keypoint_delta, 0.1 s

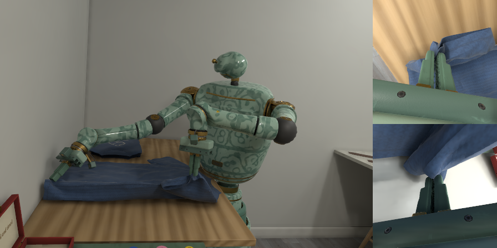R -436 446 993, -34 58 -74, 82 -20 -54, 2. L 67 360 973, 1 100 -7, -92 4 40, 5. Base. Camera 1319, 2 19 98, 99 -11 0

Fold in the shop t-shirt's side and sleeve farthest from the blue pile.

R502502495503499497495501502 L504506479495501509504501505 B500500500
